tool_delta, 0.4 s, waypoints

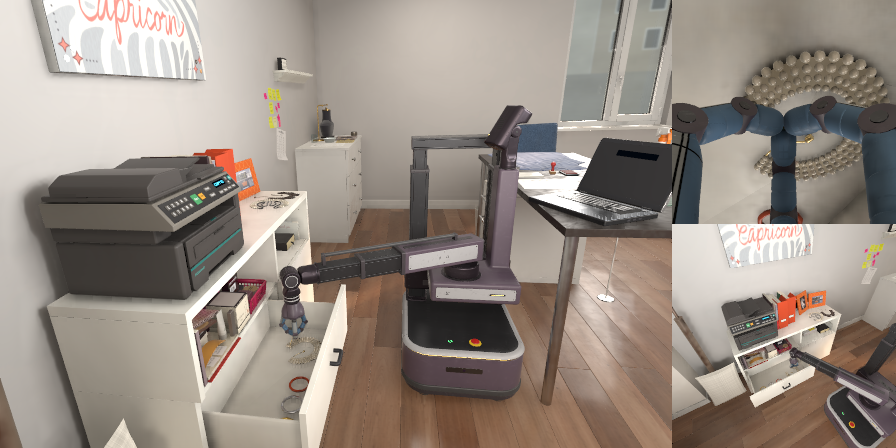R -195 877 1298, 0 100 0, 94 0 -33, 3, tips 0 -9 133, 8 4 133, -9 5 133. Camera 920, -1 31 95, 100 4 0

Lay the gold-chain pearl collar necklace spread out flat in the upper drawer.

R500500534500500500497t500505497i493496495m509495493
